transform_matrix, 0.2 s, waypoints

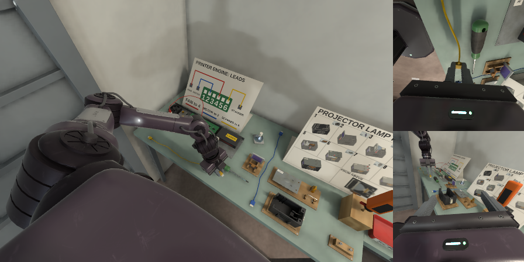R 395 -344 176, 49 87 -7, 84 -45 31, 110. L 413 165 66, 14 -33 -94, 98 -11 18, 14. Base. Head 40 52. Camera 111 47 759, 47 39 -79, 64 -77 0
right matrix: -0.237 0.839 0.490 0.395 0.209 -0.448 0.869 -0.344 0.949 0.309 -0.069 0.176; gripper: 0.110
left matrix: 0.165 0.977 0.135 0.413 0.938 -0.113 -0.327 0.165 -0.304 0.181 -0.935 0.066; gripper: 0.014
base: 0.000 0.000 0.000
head: 0.694 0.909

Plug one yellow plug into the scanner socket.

right matrix: -0.238 0.839 0.490 0.395 0.210 -0.448 0.869 -0.344 0.948 0.309 -0.070 0.176
left matrix: 0.266 0.947 0.182 0.428 0.944 -0.218 -0.247 0.176 -0.194 0.238 -0.952 0.075; gripper: 0.000
